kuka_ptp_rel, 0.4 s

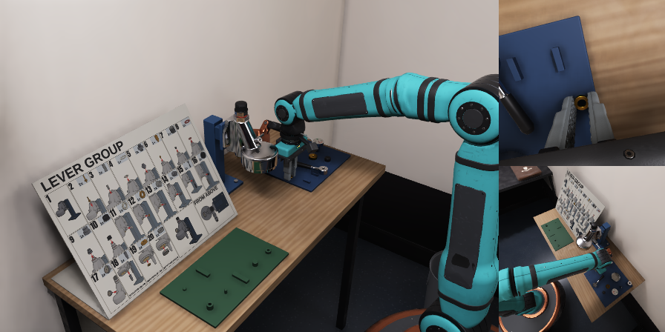R joints -10 2 113 0 65 -10, 633 107 22, 0 1 -100, -35 94 1, 16. Base. Camera -399 919 906, 70 -45 -55, -55 -84 -1

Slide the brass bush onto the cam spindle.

PTP_REL {A1 6.12, A2 2.61, A3 -5.51, A4 19.67, A5 11.24, A6 -11.42}
GRIP(0.0)
